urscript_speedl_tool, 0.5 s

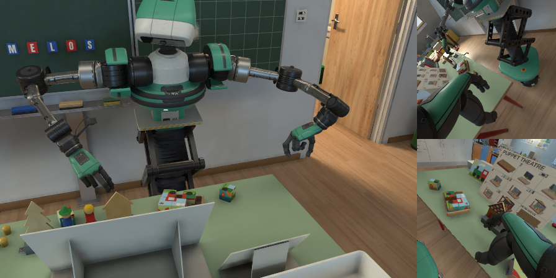R -340 660 976, 27 94 23, 64 0 -77, 62, tips 15 8 125, 24 85 125, 7 86 126, -10 40 66, -22 39 60. L 343 629 1138, -1 100 -1, 100 0 -8, 55, tips 15 -12 124, 24 -82 125, 6 -82 125, -10 -40 66, -22 -39 60. Camera 772, 1 45 89, 100 -1 0

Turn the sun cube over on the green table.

speedl(in_tool([-0.226, -0.032, -0.063, -0.06, -0.29, 0.20]), a=5) # right
rq_move(90) # right
set_thumb([0.000, 0.000, 0.000]) # right
set_index([0.000, 0.000, 0.000]) # right
set_middle([0.000, 0.000, 0.000]) # right
set_ring([0.000, 0.000, 0.000]) # right
set_little([0.000, 0.000, 0.000]) # right
speedl(in_tool([0.000, 0.000, 0.000, 0.00, 0.00, 0.00]), a=5) # left
rq_move(108) # left
set_thumb([0.000, 0.000, 0.000]) # left
set_index([0.000, 0.000, 0.000]) # left
set_middle([0.000, 0.000, 0.000]) # left
set_ring([0.000, 0.000, 0.000]) # left
set_little([0.000, 0.000, 0.000]) # left
